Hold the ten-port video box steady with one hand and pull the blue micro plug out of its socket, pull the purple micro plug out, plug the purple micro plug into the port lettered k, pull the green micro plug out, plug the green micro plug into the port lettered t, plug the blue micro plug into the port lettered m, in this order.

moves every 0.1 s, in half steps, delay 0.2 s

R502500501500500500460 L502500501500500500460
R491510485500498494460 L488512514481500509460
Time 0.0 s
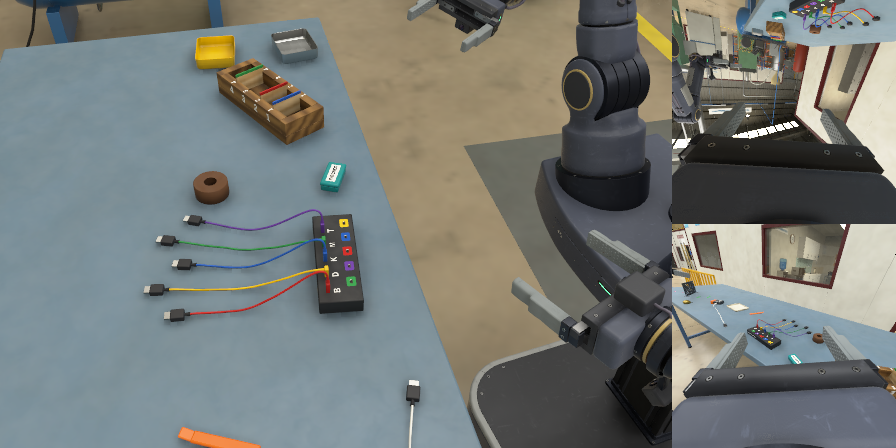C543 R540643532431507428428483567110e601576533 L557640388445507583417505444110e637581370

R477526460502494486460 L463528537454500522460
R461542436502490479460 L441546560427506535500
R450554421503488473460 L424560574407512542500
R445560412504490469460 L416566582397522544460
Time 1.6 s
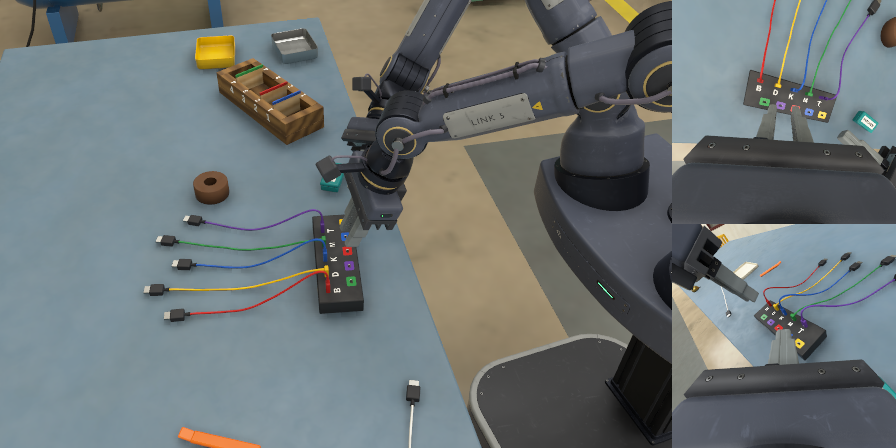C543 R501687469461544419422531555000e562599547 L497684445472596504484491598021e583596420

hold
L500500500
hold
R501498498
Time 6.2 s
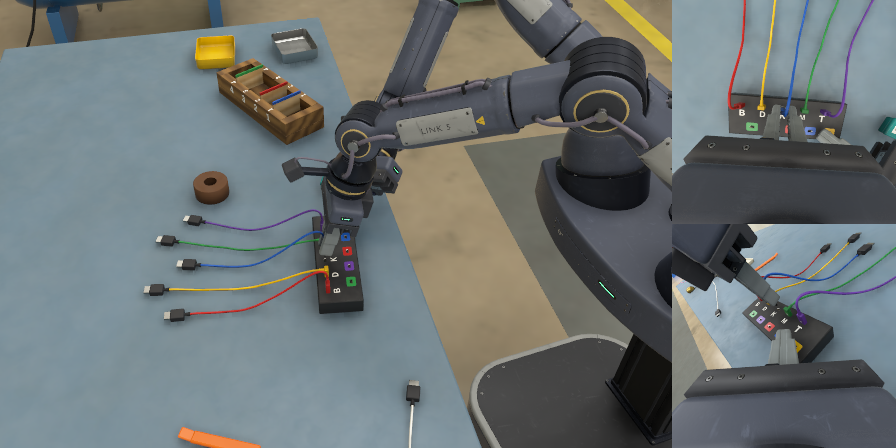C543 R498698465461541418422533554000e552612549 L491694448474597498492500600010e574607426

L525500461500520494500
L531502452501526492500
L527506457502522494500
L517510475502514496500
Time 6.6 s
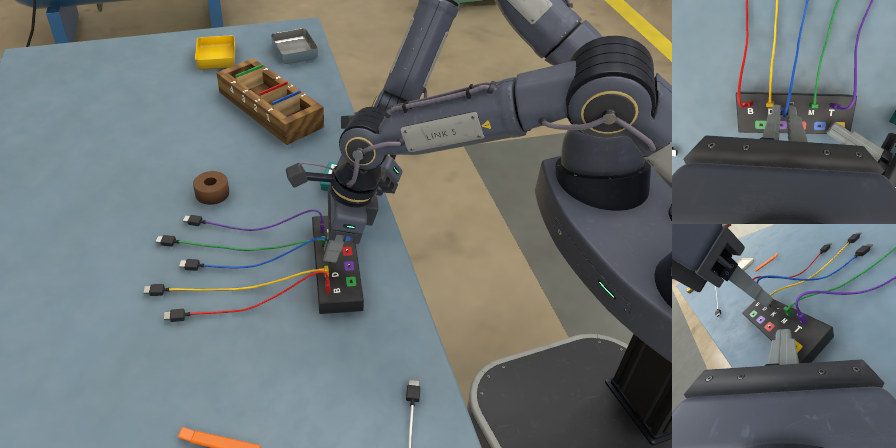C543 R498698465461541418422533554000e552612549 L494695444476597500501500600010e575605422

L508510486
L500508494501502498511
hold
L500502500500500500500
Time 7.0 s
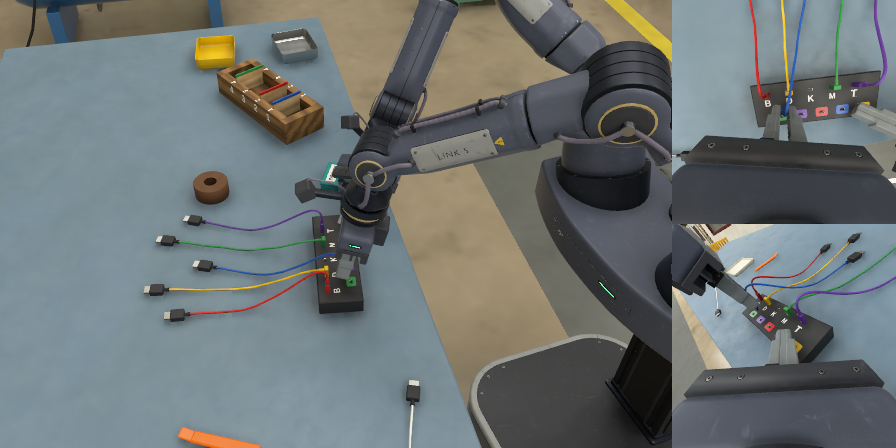C543 R498698465461542418422533554000e552612549 L498697437479598504513499599010e576603415

hold
hold
hold
hold
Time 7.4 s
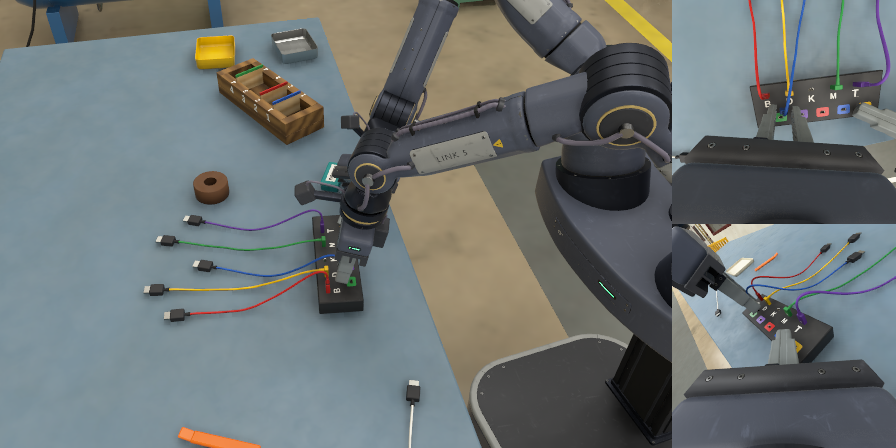C543 R498698465461542418422533554000e552612549 L498697437480598504513499599021e576603414

hold
L503482497
L507464499
L508450506500498500500
L505446519499496502500
L493464547499490502500
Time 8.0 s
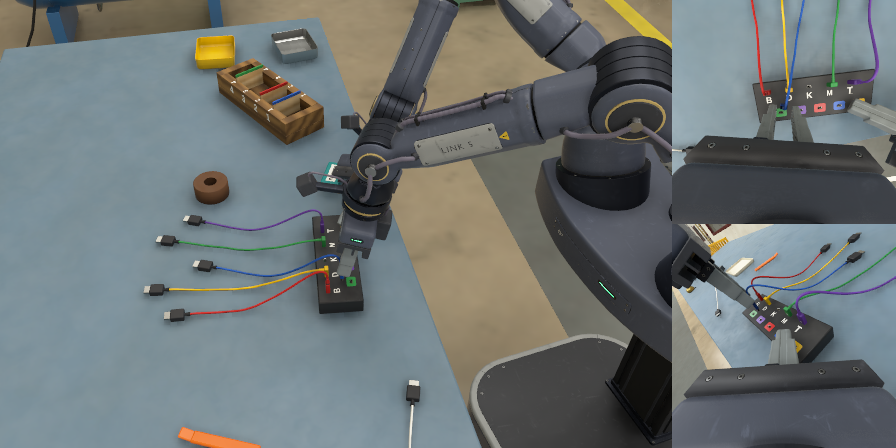C543 R498698465461542418422533554000e552612549 L499690438479598504513499599021e579600414

L481488577498484504500
L475504591500480504500
L474510593500480504500
L475522576500484504500
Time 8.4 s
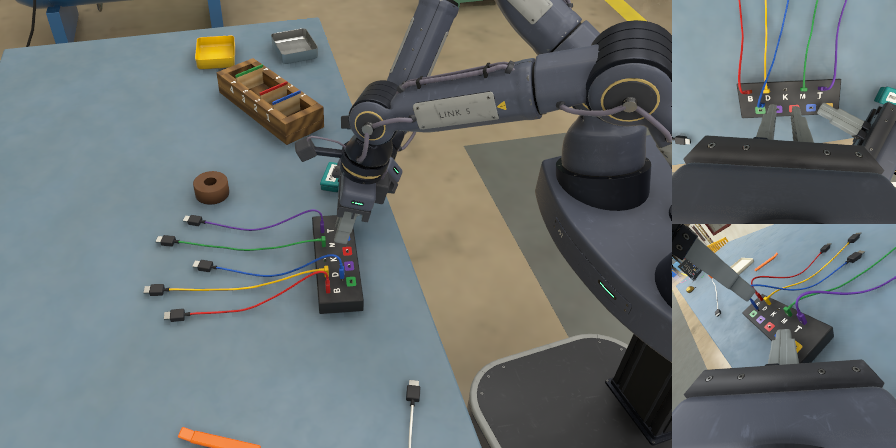C543 R498698465461542418422533554000e552612549 L497686450477597501504500600021e579600421

L476534553500490504500
L480546522499494502500
L483550504
L488540497
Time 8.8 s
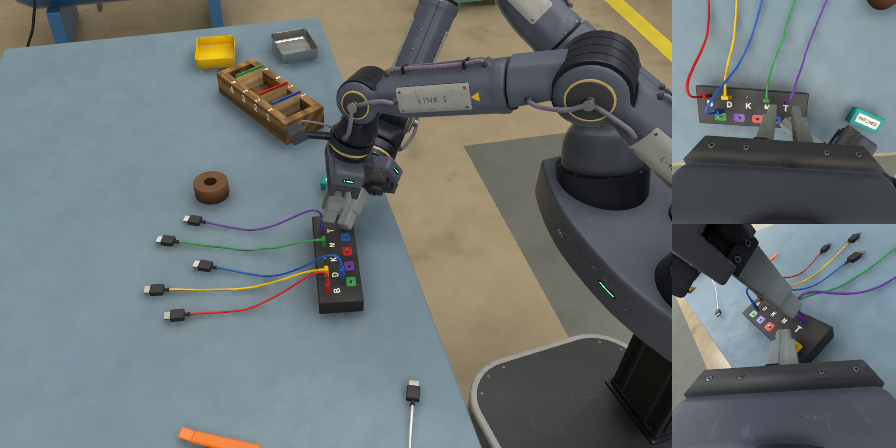C543 R498698465461541418422533554000e552612549 L491691465475597498493500600021e575610435

L493524497
L496510498
hold
hold
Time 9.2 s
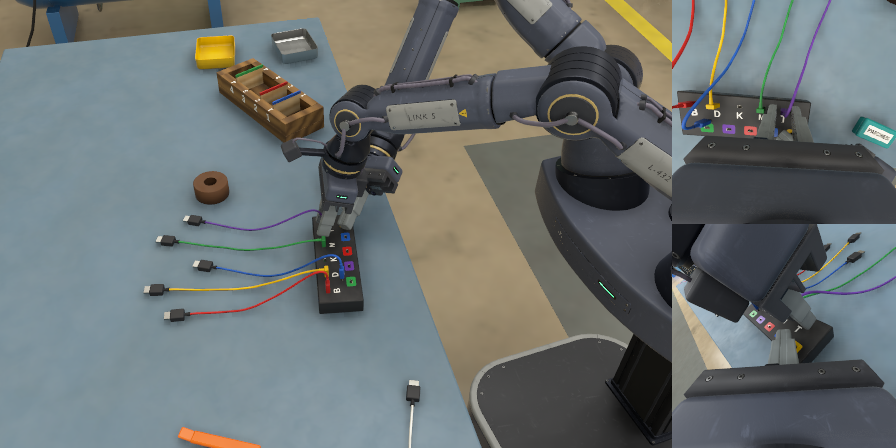C543 R498698465461542418423533554000e552612549 L489699465475597498493500600021e572616436

L501500498502500501479
hold
L501500498500500500500
hold
hold
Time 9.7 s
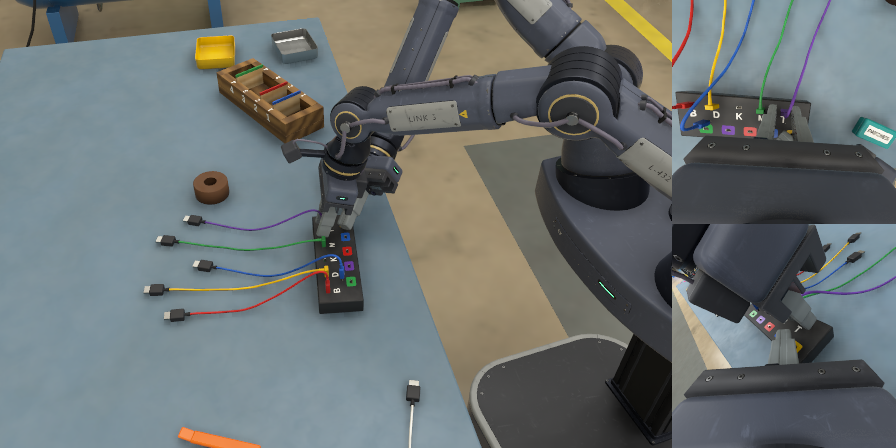C543 R498698465461542418422533554000e552612549 L489699465474597499493500600011e572616436

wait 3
L501494498
L501486498
L501478498
L501472498
L501480498
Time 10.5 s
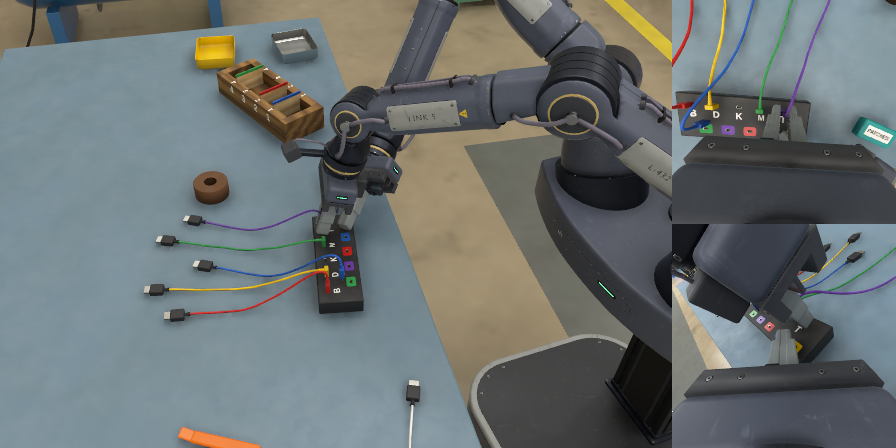C543 R498698465461541418422533554000e552612549 L489698465474597498493500600010e572616436

hold
hold
hold
L500492489
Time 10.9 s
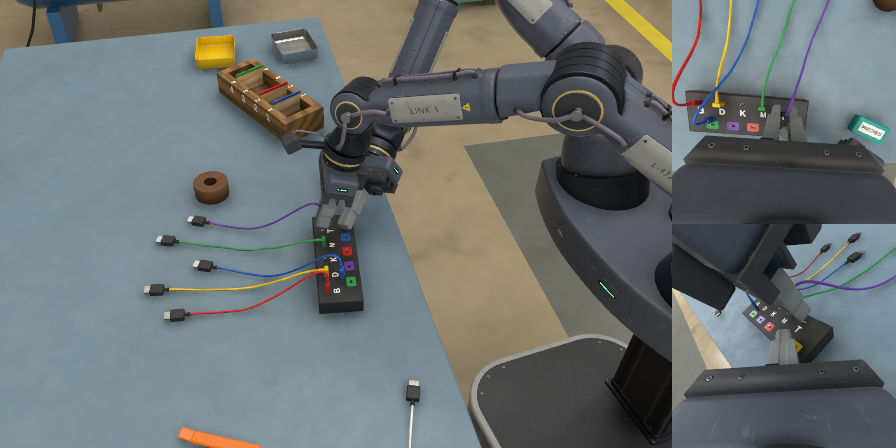C543 R498698465461542418422533554000e552612549 L489695465474597498493500600010e573614436

L500486478
L502482460
L503486445
L504498439
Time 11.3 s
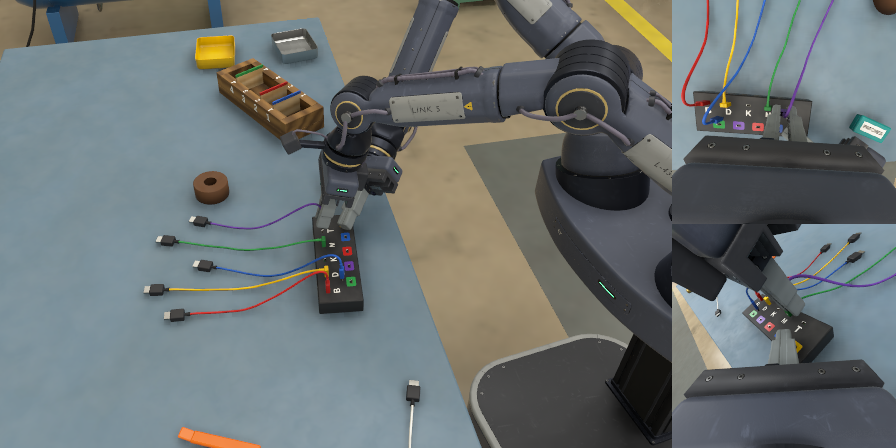C543 R498698465461541418422533554000e552612549 L490692460474597498493500600010e574611433

L504512443
L502520458
L501522477
L500518489
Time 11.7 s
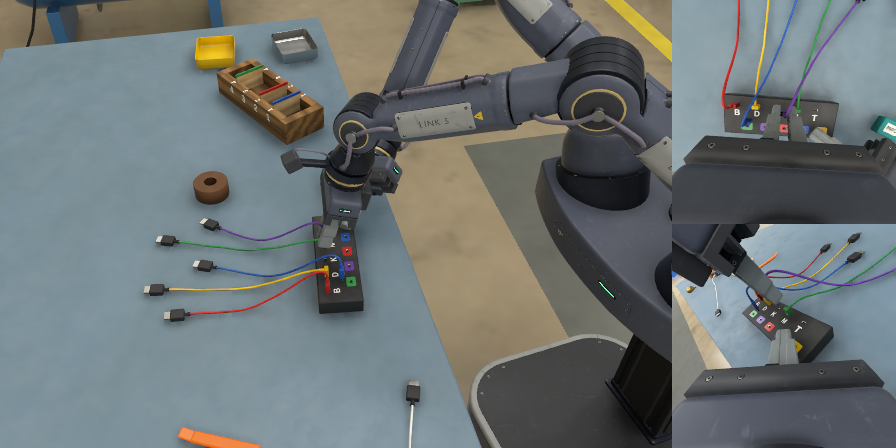C543 R498698465461542418422533554000e552612549 L490694449474597498493500600010e574608426

L502512494
L501504498
hold
hold
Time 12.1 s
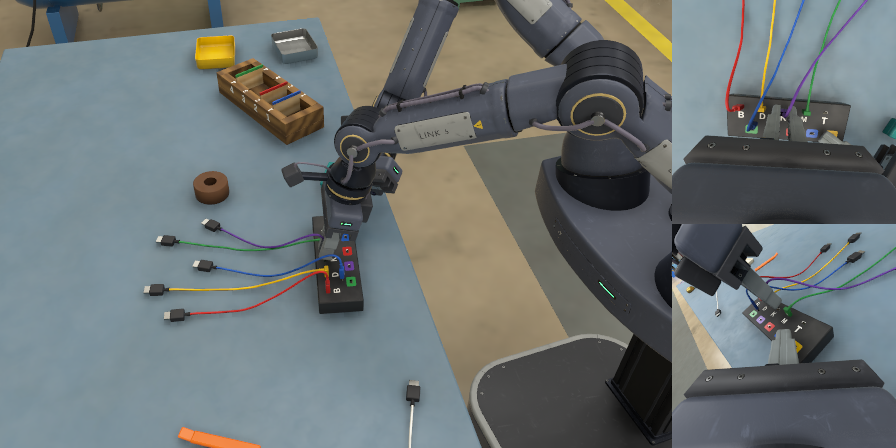C543 R498698465461542418422533554000e552612549 L491697448474597498493500600010e574608426

L498504499
L498510499
L499516497
L499522497
L499522497
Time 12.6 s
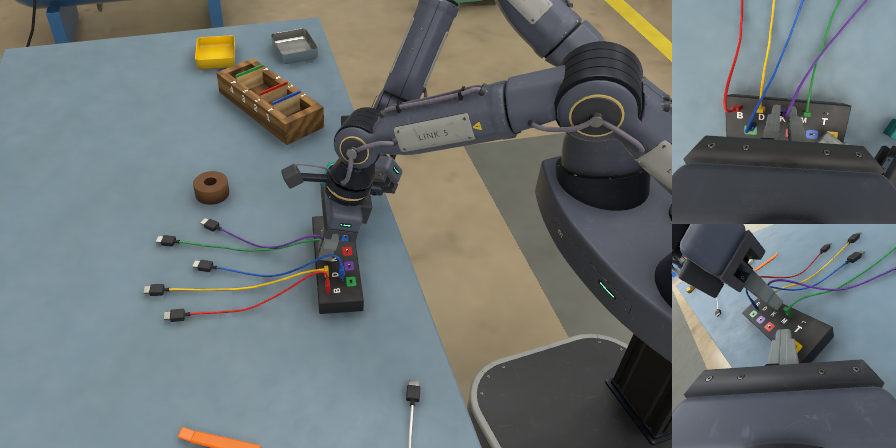C543 R498698465461542418422533554000e552612549 L490697448474597498493500600010e573609426

hold
L499518497
hold
R503532499508502492500 L499520497
L499520497
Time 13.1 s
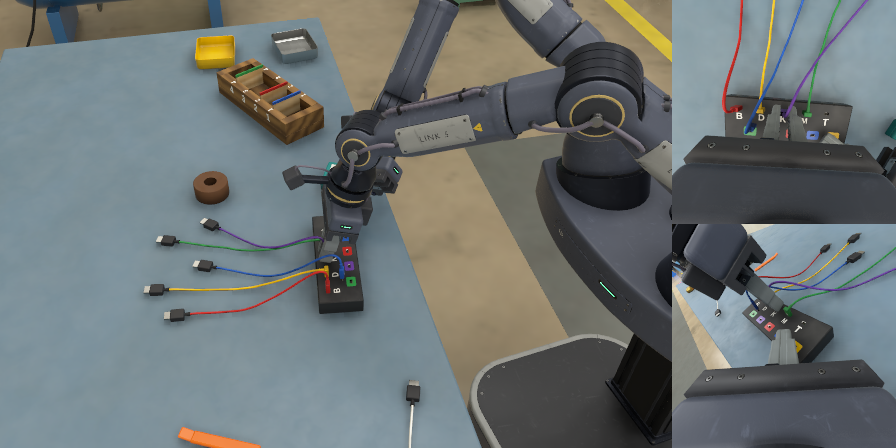C543 R498698465460541418422533554000e552612549 L490698448474596498493500600010e573609426

L499526497
L499528497
L499526497
L499512497
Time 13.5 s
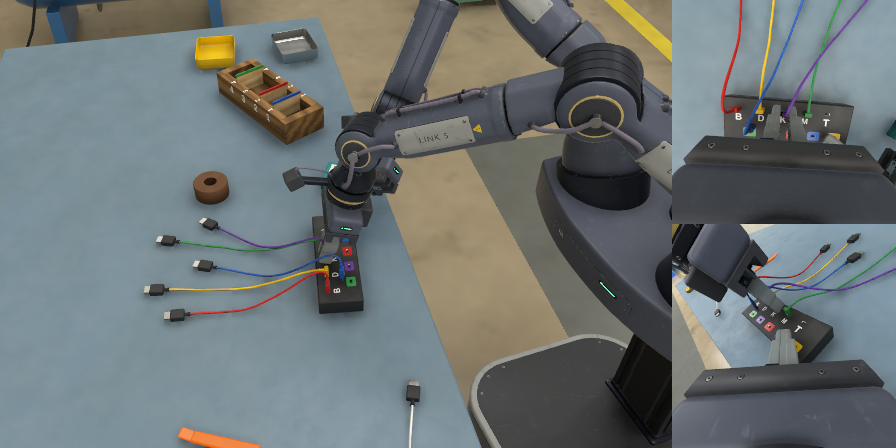C543 R498698465460542418423532554000e552612549 L490699448473596498493500600010e573609426

L499498497
L499496497
L499498497500500500511
R502532501
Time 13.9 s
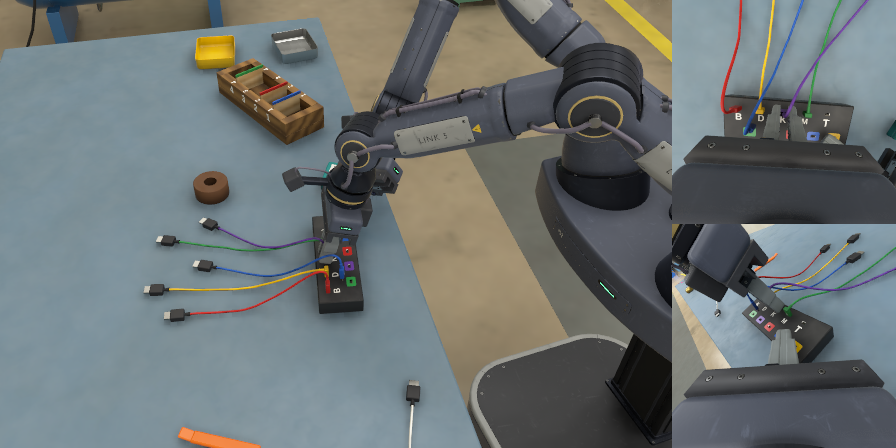C543 R498698465460541418423533554000e552612549 L490699448474597498493500600010e573609426

hold
hold
hold
hold
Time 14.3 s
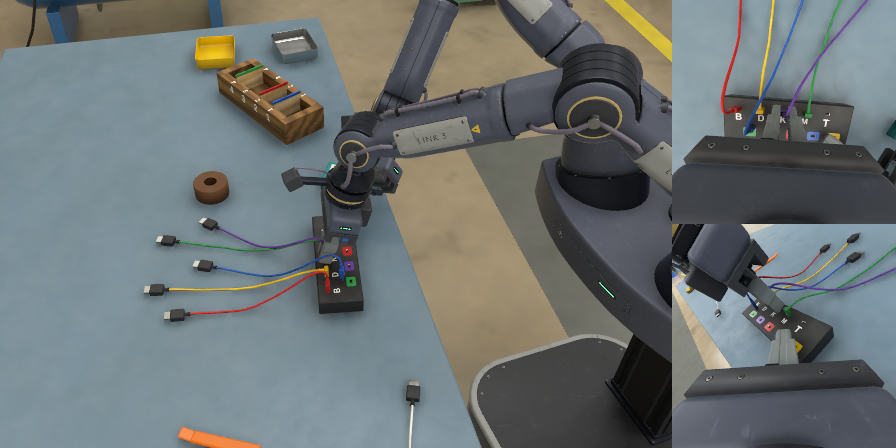C543 R498698465460542418423533554000e552612549 L490699448474597498493500600021e573609426

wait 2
L506482500
L510464502
L513448510
L513450521
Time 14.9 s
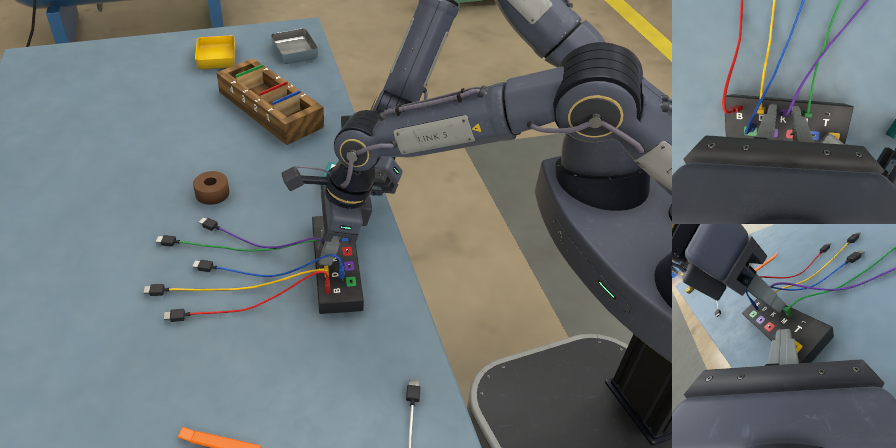C543 R498698465460541418423533554000e552612549 L491696448474597498493500600021e575607426

L504478536
L493514543
L487542525
L484550506
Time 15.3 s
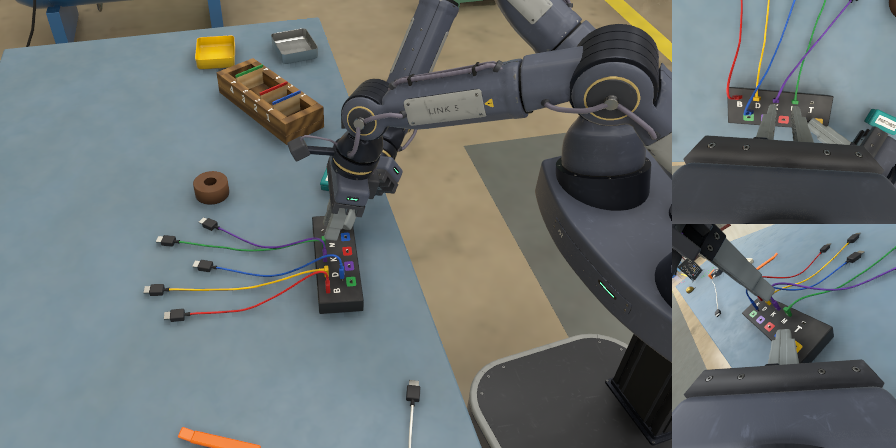C543 R498698465460541418423533554000e552612549 L493689454474597498493500600021e576607430

L488542497
L494524498
L498510499
hold
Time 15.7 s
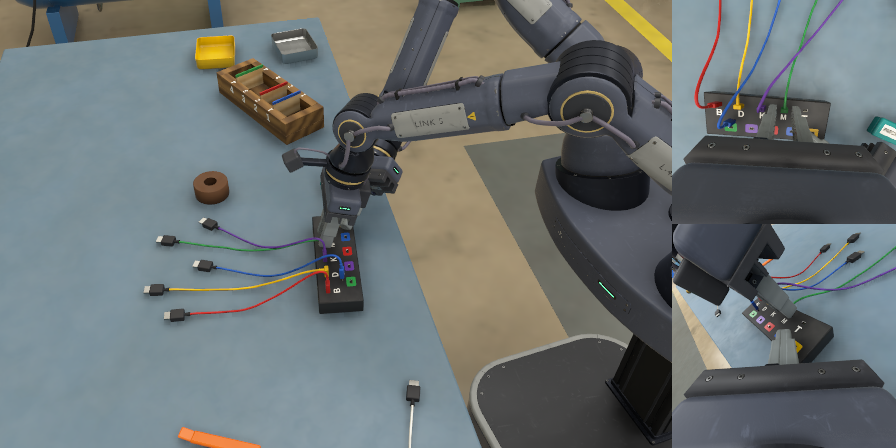C543 R498698465460542418423533554000e552612549 L490698456474597498493500600021e573612431

L499500497
L499500497500500500479
hold
hold
hold
